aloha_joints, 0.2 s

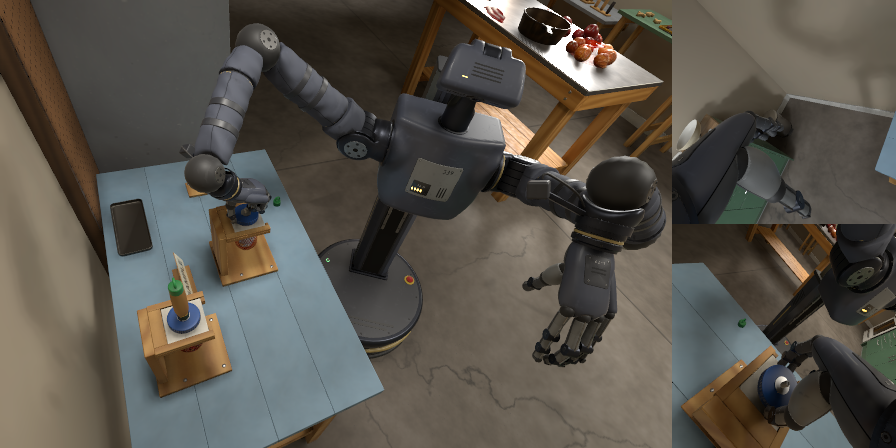R joints -10 128 -11 99 -31 96 34, 320 -449 195, 0 0 -100, -79 61 0, 53, tips 15 9 124, 24 77 125, 6 77 125, -10 42 56, -22 42 51. L joints 118 19 -72 70 -103 101 -132, 594 85 450, 0 0 -100, -100 0 0, 96, tips 15 12 123, 21 -106 124, 4 -106 125, -13 -107 122, -28 -104 102. Torso joints 575. Base. Camera 904 -267 915, -65 4 -76, -16 97 19
[2.063, 0.334, -1.262, 1.220, -1.799, 1.759, -2.300, 1.00, 0.015, 0.012, 0.123, 0.021, -0.106, 0.124, 0.004, -0.106, 0.125, -0.013, -0.107, 0.122, -0.028, -0.104, 0.102, -0.177, 2.228, -0.194, 1.730, -0.546, 1.670, 0.601, 0.55, 0.015, 0.009, 0.124, 0.024, 0.077, 0.125, 0.006, 0.077, 0.125, -0.010, 0.042, 0.056, -0.022, 0.042, 0.051, 0.575, 0.000, 0.000, 0.000]

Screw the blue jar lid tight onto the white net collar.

[2.063, 0.333, -1.262, 1.219, -1.799, 1.760, -2.300, 1.00, 0.015, 0.012, 0.123, 0.021, -0.106, 0.124, 0.004, -0.106, 0.125, -0.013, -0.107, 0.122, -0.028, -0.104, 0.102, -0.044, 2.222, -0.372, 1.731, -0.387, 1.523, 0.877, 0.40, 0.017, 0.031, 0.122, 0.023, 0.066, 0.123, 0.006, 0.067, 0.123, -0.010, 0.042, 0.056, -0.022, 0.042, 0.051, 0.575, 0.000, 0.000, 0.000]
